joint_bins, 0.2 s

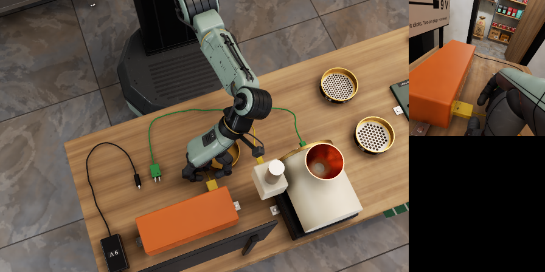R joints -5 27 78 -40 -93 102, 721 -81 29, 35 -4 -94, -10 -99 0, 15, tips 24 33 130, 23 81 131, 8 53 90, -13 48 80. Torso joints 665. Base. Camera 1010 -159 1187, -33 8 -94, 30 95 -2

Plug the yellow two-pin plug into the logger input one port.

133 121 149 133 127 104 65 127 124 126 128 128 128 128 128 128 128 128 128 128 128 128 128
